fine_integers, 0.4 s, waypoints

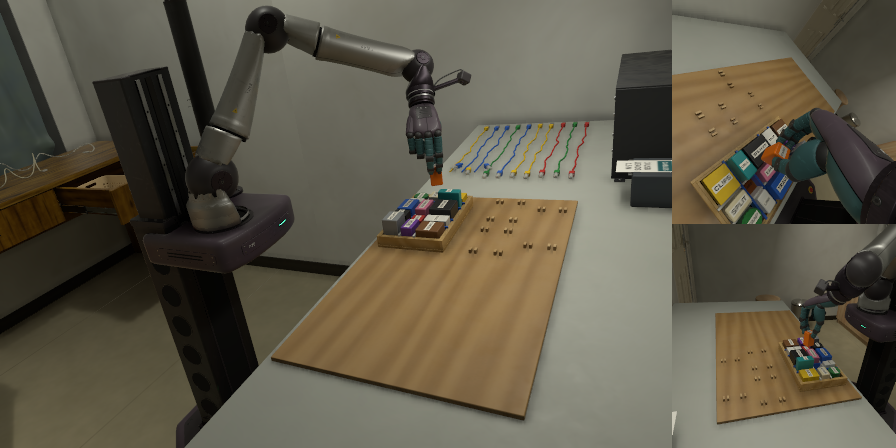R 485 263 931, 2 -2 -100, 37 -93 3, 18, tips 16 33 125, 22 66 127, 3 66 127, -10 40 66, -21 39 60. Base. Camera 861 -785 1300, -49 77 -40, 87 47 -17
48541,26311,93081,30594,5854,200,1841,1552,3263,12506,2158,6641,12701,339,6568,12749,-988,4025,6613,-2140,3914,5968,0,0,0

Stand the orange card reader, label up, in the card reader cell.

45834,29500,89384,31147,480,-165,386,1519,4420,12194,2136,6134,12632,373,6057,12617,-996,4027,6566,-2117,3916,5978,0,6,0
